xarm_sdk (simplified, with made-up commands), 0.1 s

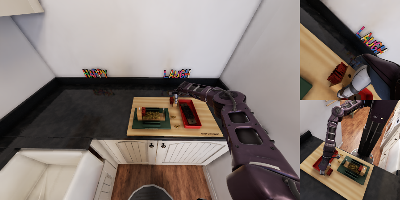R 681 -244 84, 0 0 -100, 99 -11 0, 69, tips 12 -2 105, 20 80 106, 5 80 106, -8 34 55, -18 33 50. Camera 134 -9 621, 71 -5 -70, -7 -100 0
arm.set_servo_cartesian([681.1, -244.0, 84.0, -179.7, 0.1, 83.7])
arm.set_gripper_position(726)
arm.move_thumb(12.2, -1.7, 104.9)
arm.move_index(19.7, 79.5, 105.6)
arm.move_middle(5.4, 80.0, 105.6)
arm.move_ring(-8.1, 33.9, 55.5)
arm.move_little(-17.8, 33.0, 50.0)

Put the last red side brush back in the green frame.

arm.set_servo_cartesian([681.5, -244.0, 75.0, -179.8, 0.1, 83.5])
arm.move_thumb(12.2, -2.3, 105.1)
arm.move_middle(5.5, 79.8, 105.6)
arm.move_ring(-8.1, 33.9, 55.6)
arm.move_little(-17.3, 33.0, 49.4)
